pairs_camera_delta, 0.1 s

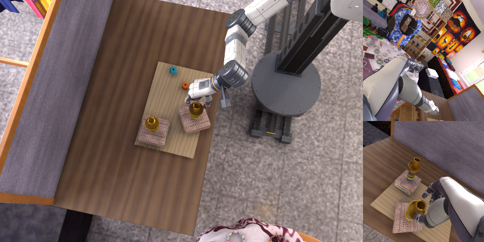R 60 -60 1255, -4 48 88, -99 -11 1, 26, tips 14 18 124, 15 75 125, 6 43 72, -10 40 63, -22 39 56. L 607 -5 900, -98 11 16, -6 -96 28, 96, tips 15 12 123, 21 -106 124, 4 -106 125, -13 -107 122, -28 -104 102. Camera 1409, 2 -26 -96

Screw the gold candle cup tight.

R: position x=+0 y=-3 z=-9 rotation rx=+8.2 ry=-0.4 rz=-3.4 thumb thumb_x=+0 thumb_y=+0 thumb_z=+0 index index_x=+0 index_y=+0 index_z=+0 middle middle_x=+0 middle_y=+0 middle_z=+1 ring ring_x=+0 ring_y=+1 ring_z=+2 little little_x=+1 little_y=+0 little_z=+3 | L: position x=+0 y=+0 z=+0
